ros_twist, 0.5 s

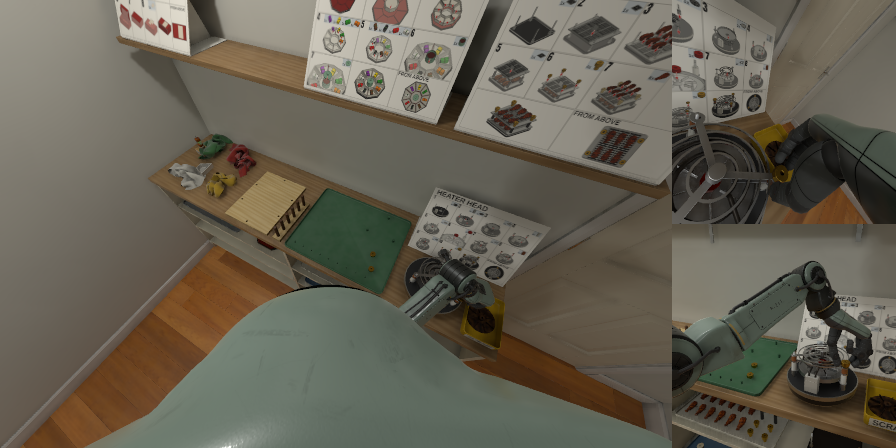R 286 -470 1011, -1 0 -100, -15 -99 0, 29, tips 19 32 149, 31 79 149, 8 80 149, -14 50 71. Base. Camera 101 -7 1807, 56 -5 -83, -10 -100 0

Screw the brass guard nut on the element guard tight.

twist: {linear: {x: 0.001, y: 0.000, z: 0.000}, angular: {x: 0.01, y: -0.01, z: 1.18}}
gripper: {position: 0.030}
thumb: {thumb_x: 0.001, thumb_y: 0.003, thumb_z: 0.000}
index: {index_x: 0.000, index_y: 0.000, index_z: 0.000}
middle: {middle_x: 0.000, middle_y: 0.000, middle_z: 0.000}
ring: {ring_x: 0.000, ring_y: -0.002, ring_z: 0.009}
cmd_vel: {linear: {x: 0.000, y: 0.000}, angular: {z: 0.000}}
